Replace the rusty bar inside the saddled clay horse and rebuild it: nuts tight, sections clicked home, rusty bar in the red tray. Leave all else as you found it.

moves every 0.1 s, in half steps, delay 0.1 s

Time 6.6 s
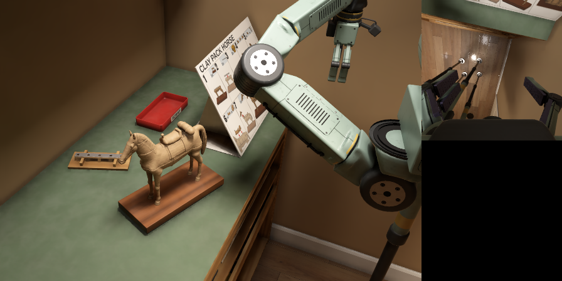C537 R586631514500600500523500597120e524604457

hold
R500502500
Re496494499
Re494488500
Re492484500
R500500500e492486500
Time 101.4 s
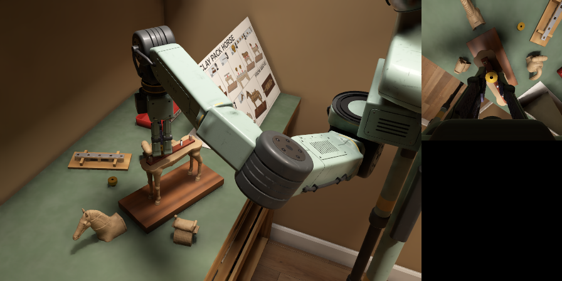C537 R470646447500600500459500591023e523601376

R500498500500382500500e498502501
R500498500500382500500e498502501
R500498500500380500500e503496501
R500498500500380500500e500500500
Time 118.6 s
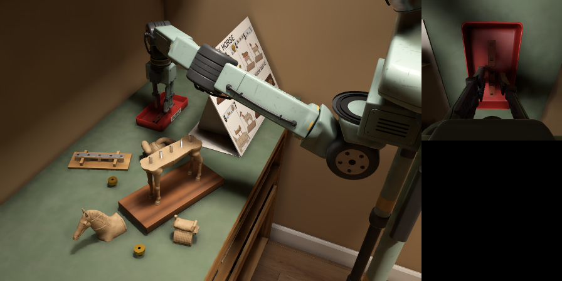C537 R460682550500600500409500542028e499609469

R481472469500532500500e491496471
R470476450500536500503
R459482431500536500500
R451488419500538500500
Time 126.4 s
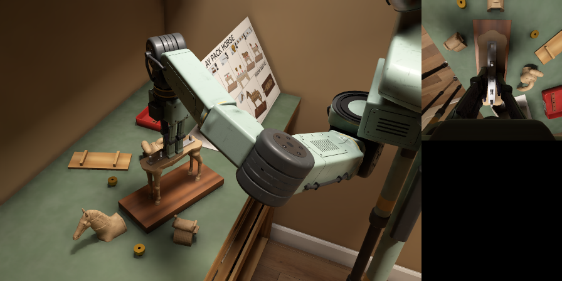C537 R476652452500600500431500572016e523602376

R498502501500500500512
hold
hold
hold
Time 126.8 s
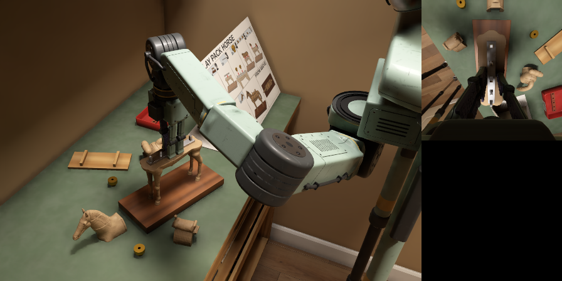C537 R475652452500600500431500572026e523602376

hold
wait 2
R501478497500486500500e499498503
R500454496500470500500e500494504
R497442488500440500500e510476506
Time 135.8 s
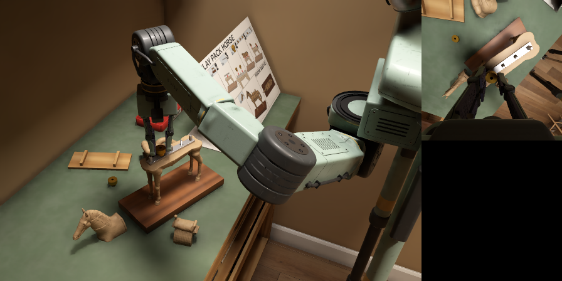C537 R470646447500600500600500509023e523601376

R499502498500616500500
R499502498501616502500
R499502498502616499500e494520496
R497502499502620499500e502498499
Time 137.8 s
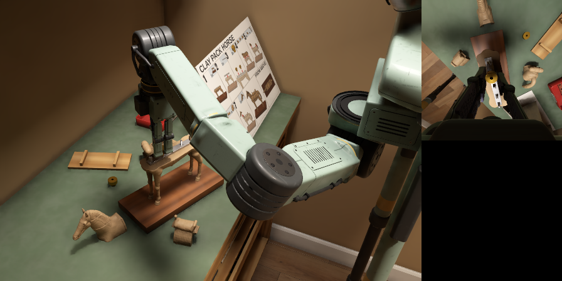C537 R470647447500600500458500591023e519609375

R503502501500620500500e499504498
R503502501500608500515e498502501
R503502501502568499509
hold
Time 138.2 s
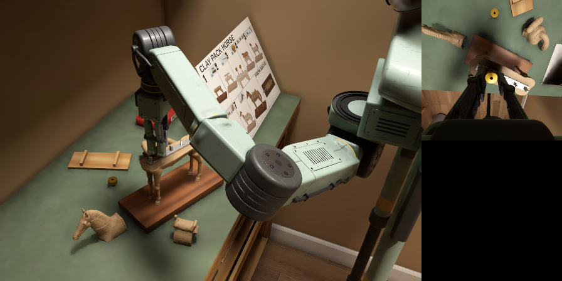C537 R470647447500600500544500590024e519610375

R500500500500502500500
R500500500500492500500
R500500500500450500500e512474501
R499500498500406500500
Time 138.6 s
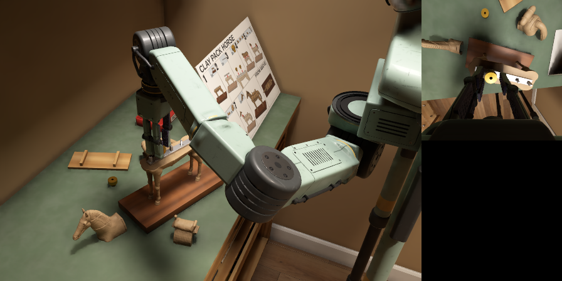C537 R470647447500600500551500586032e519610375

R499498498498384501500
R500500500500380500500
R498500501500382500500e510482502
R500500500500384500500e498502501
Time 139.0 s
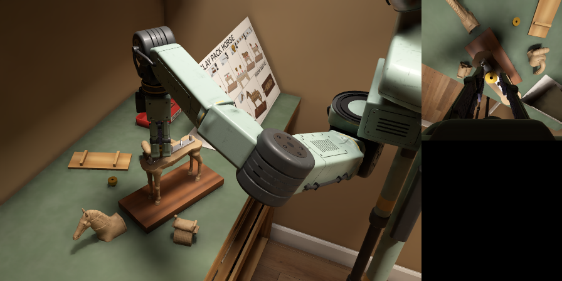C537 R470647447500600500473500596032e524601376

R499500498500384500500e502498499
R499500498500380500500e500502500
R500500500500382500500e497508499
R500500500500382500500e499504498
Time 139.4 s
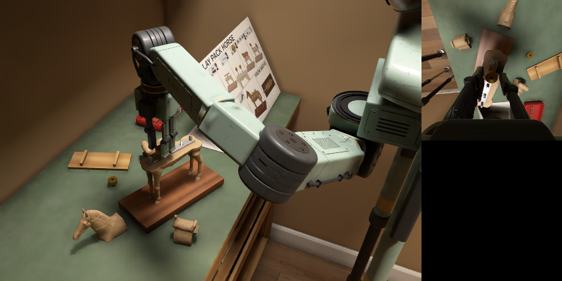C537 R470647446500600500409500540032e524601376

R500498500500382500500e497502499
R500500500500384500500e503494501
R500500500500384500500e500500500
R500500500500382500500e500500500
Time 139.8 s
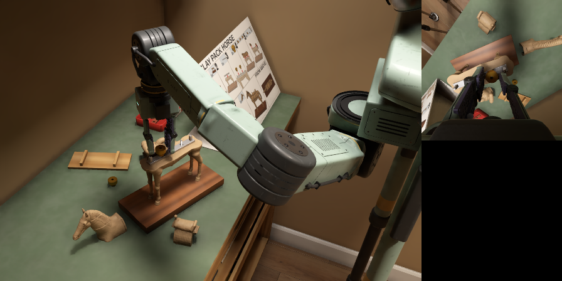C537 R470647447500600500411500453032e524601376

R500500500500384500500e500500500
R502500499500384500500e500502500
R502500499500382500500e503496501
R500500500500382500500e498502501
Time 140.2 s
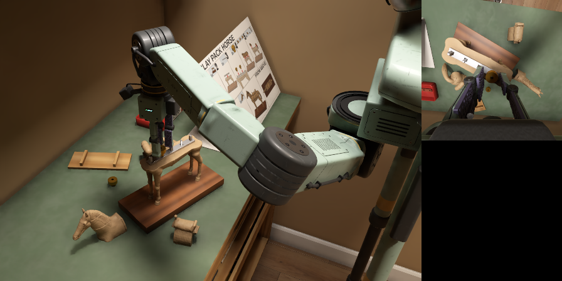C537 R470647446500600500481500402032e524601375

R500500500499380498500e501496502
R500500500499380498500e499498503
R500498500498384501500e498500501
R501500502500382500500e500498500
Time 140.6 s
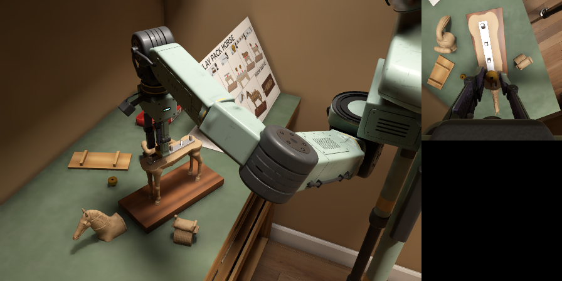C537 R470647446500600500565500424032e524601376

R501500502500384500500e500500500
R500500500500390500484e503496501
R500500500500430500500
hold
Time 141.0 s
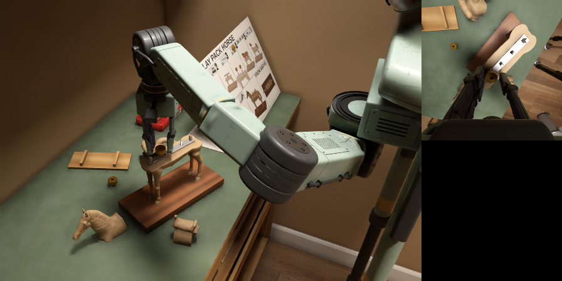C537 R470647447500600500600500501032e524600376

hold
R500500500500500500500
hold
hold
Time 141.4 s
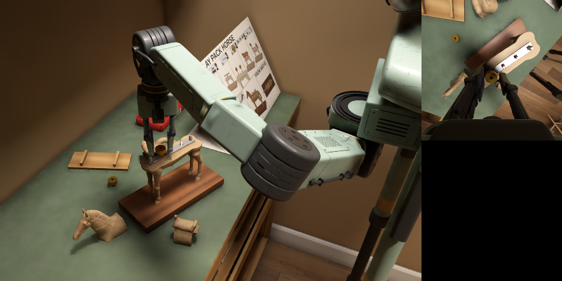C537 R470647447500600500599500511029e525599376

hold
hold
hold
R500500500500500500490
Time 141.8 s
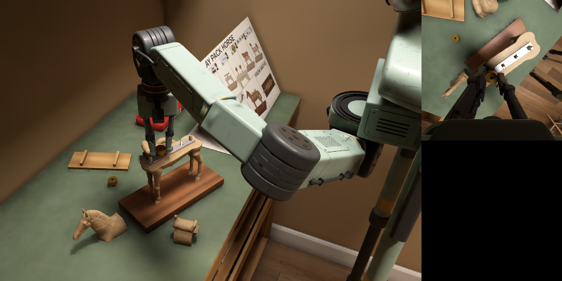C537 R470647447500600500599500511023e525599376

hold
R500500500500508500500
R500500500500550500500
R500500500500594500500
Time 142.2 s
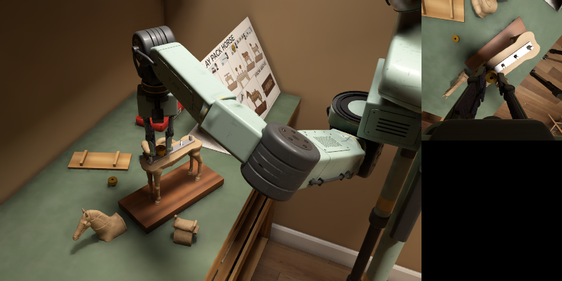C537 R470647447500600500600500509023e525599376

R500500500500612500500e475550494
R500500500500618500500
R500500500502616499500e488524499
R498500501502618499500e496510500
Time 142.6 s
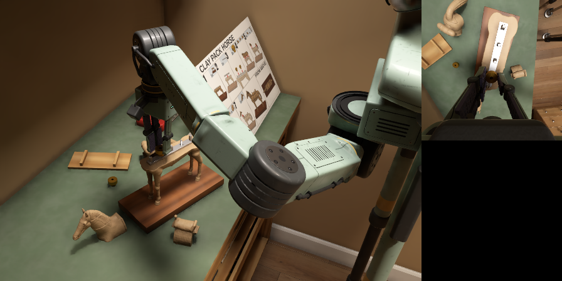C537 R470647447500600500577500436023e520609375

R498500501500618500500e503494501
R498500501500618500500e498502501
R498500501500620500500e500500500
R498500501502620499500e502498499
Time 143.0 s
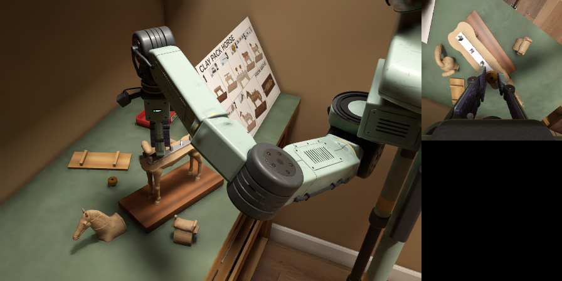C537 R470647446500600500498500400023e519610375

R499500503502616499500e502496499
R499500503503620501500e501502497
R499500503503616501500e500502500
R499500503502618499500e497508499
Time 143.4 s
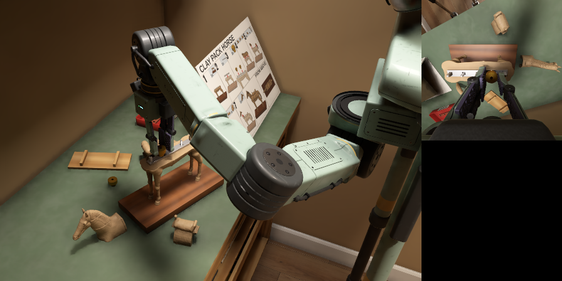C537 R470647446500600500420500440023e520609375

R499500503502616499500e498502501
R501500502502616499500e501494502
R501500502502618499500e500500500
R501500502500618500500e500500500
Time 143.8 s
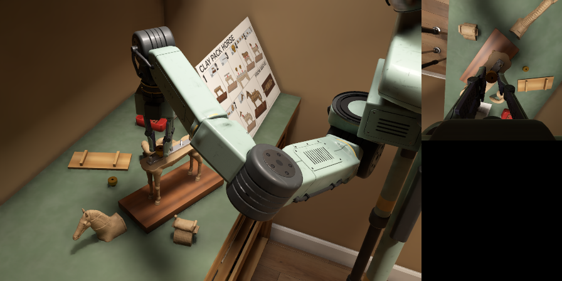C537 R470647446500600500403500525023e520609375

R501500502500620500500e496504502
R501502502502620499500e503494501
R501502502502618499500e498502501
R501502502500616500500e500500500
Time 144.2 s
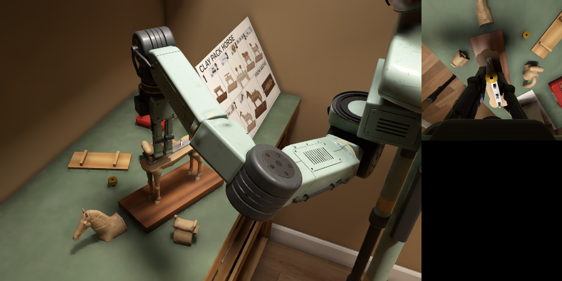C537 R470647447500600500460500591023e520609375

R503502501500618500500e496508500
R503502501500610500500
R501502502500570500500
hold
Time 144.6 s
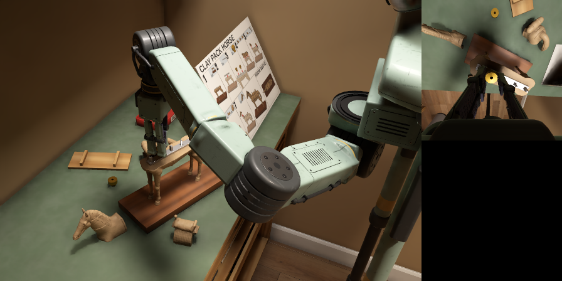C537 R470647447500600500544500590023e518612375

hold
hold
R500500500500500500515
R500500500502500499509
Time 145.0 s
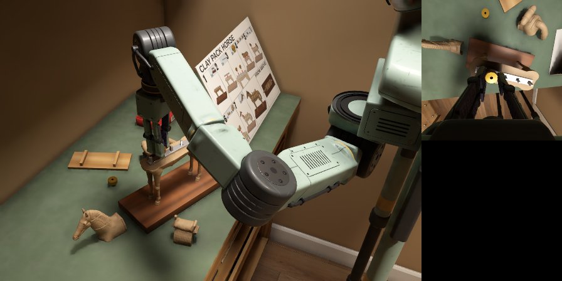C537 R470647447500600500553500585023e518613375

hold
hold
R500500500498472501500
R500500500498426501500
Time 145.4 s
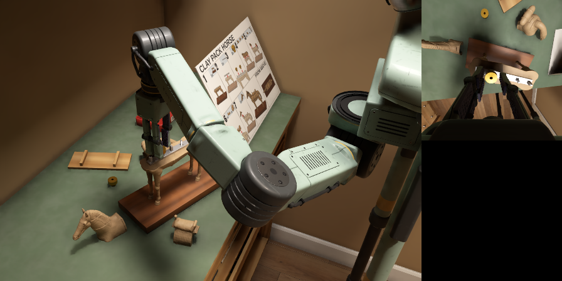C537 R470647447500600500551500586032e518613375

R500500500500392500500e522456500
R499500498500384500500
R500500500500382500500
R500500500500380500500e514474502
